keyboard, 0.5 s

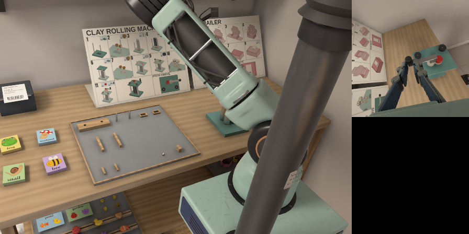R 194 456 1037, 64 73 26, 39 0 -92, 17. Base. Camera 698, 5 57 82, 100 -9 0

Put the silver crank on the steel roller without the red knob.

> d3 f8 w3 e1 l1 x16
